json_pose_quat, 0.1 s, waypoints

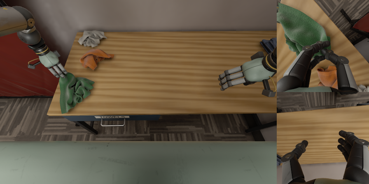R 408 -403 1000, 19 1 -98, -2 100 1, 86, tips 0 -53 145, 23 51 146, 0 51 147, -23 51 147. L 561 442 856, -16 -13 -98, 75 62 -21, 1, tips 0 4 143, 23 10 142, 0 -14 147, -23 4 142. Base. Head 0 60. Camera 121 0 1427, 49 0 -87, 0 -100 0
{"right": {"position": [0.408, -0.403, 1.000], "rotation": [0.095, -0.008, 0.995, 0.004], "gripper": 0.086, "thumb": [0.000, -0.053, 0.145], "index": [0.023, 0.051, 0.146], "middle": [0.000, 0.051, 0.147], "ring": [-0.023, 0.051, 0.147]}, "left": {"position": [0.561, 0.442, 0.856], "rotation": [0.044, -0.424, -0.900, 0.096], "gripper": 0.001, "thumb": [0.000, 0.004, 0.143], "index": [0.023, 0.010, 0.142], "middle": [0.000, -0.014, 0.147], "ring": [-0.023, 0.004, 0.142]}, "base": [0.000, 0.000, 0.000], "head": [0.001, 1.052]}

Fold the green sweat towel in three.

{"right": {"position": [0.407, -0.402, 1.000], "rotation": [0.094, -0.008, 0.996, 0.002], "gripper": 0.085, "index": [0.023, 0.052, 0.146], "middle": [0.000, 0.052, 0.146]}, "left": {"position": [0.558, 0.436, 0.880], "rotation": [0.025, -0.348, -0.932, 0.097], "gripper": 0.000, "thumb": [0.000, -0.012, 0.134], "index": [0.023, 0.010, 0.141], "middle": [0.000, 0.002, 0.141]}, "base": [0.000, 0.000, 0.001], "head": [-0.003, 1.047]}
